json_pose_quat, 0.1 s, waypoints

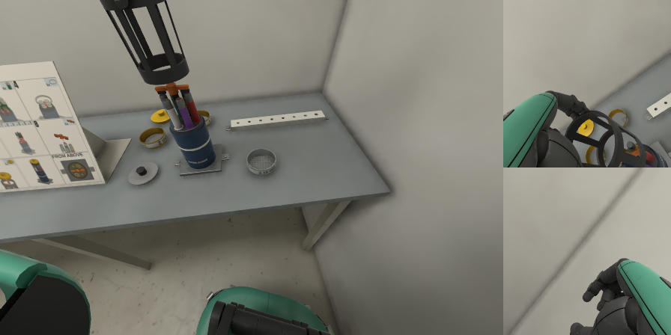R 481 -95 686, 58 0 -82, 82 -1 58, 17, tips 15 24 124, 15 70 126, 6 43 74, -10 40 66, -22 39 60. L 487 262 367, 0 0 -100, -95 -32 0, 80, tips 15 -2 125, 24 -96 125, 6 -97 125, -10 -43 56, -22 -42 51. Base. Head 13 38. Camera 187 20 389, 60 18 -78, 22 -97 -5
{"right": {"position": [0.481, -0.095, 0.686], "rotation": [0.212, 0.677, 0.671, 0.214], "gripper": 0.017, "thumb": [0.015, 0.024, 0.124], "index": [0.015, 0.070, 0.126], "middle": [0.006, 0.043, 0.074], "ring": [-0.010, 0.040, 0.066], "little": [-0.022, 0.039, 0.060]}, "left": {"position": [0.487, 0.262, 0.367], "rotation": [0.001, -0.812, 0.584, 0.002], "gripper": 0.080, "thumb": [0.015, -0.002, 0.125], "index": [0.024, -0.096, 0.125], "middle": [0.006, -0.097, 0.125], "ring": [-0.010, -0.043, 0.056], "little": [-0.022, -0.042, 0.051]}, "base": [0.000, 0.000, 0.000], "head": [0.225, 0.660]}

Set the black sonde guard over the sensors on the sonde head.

{"right": {"position": [0.480, -0.096, 0.687], "rotation": [0.210, 0.678, 0.672, 0.212], "gripper": 0.018, "index": [0.015, 0.070, 0.125], "ring": [-0.010, 0.041, 0.066], "little": [-0.021, 0.039, 0.060]}, "left": {"position": [0.487, 0.262, 0.361], "rotation": [-0.002, -0.812, 0.583, 0.006], "gripper": 0.066, "thumb": [0.016, -0.022, 0.124], "index": [0.023, -0.086, 0.127], "middle": [0.006, -0.087, 0.125], "little": [-0.022, -0.042, 0.050]}, "base": [0.000, -0.001, 0.000], "head": [0.218, 0.657]}
